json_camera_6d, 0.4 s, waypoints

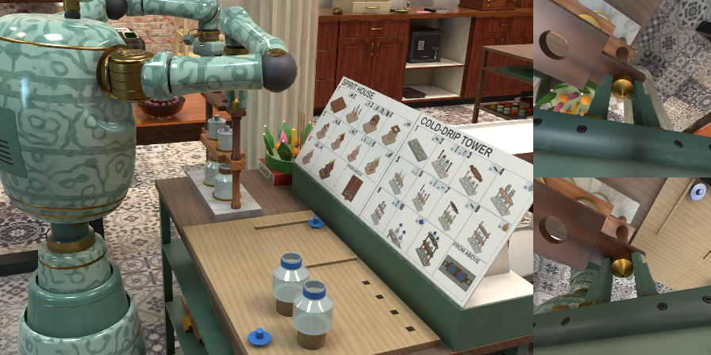R -81 -202 1645, -2 93 37, 86 21 -47, 26. L -179 -306 1897, -2 93 37, -60 -31 73, 26. Base. Camera 1520, 2 -93 -37
{"right": {"position": [-0.081, -0.202, 1.645], "rotation": [0.510, -0.312, 0.802, 0.860, 0.209, -0.466], "gripper": 0.026}, "left": {"position": [-0.179, -0.306, 1.897], "rotation": [-0.796, 0.207, -0.568, -0.604, -0.310, 0.734], "gripper": 0.026}, "base": [0.000, 0.000, 0.000]}

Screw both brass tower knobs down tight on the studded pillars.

{"right": {"position": [-0.081, -0.202, 1.645], "rotation": [0.981, -0.053, 0.186, 0.193, 0.367, -0.910], "gripper": 0.018}, "left": {"position": [-0.179, -0.306, 1.897], "rotation": [-0.981, -0.093, 0.169, 0.191, -0.358, 0.914], "gripper": 0.019}, "base": [0.000, 0.000, 0.000]}
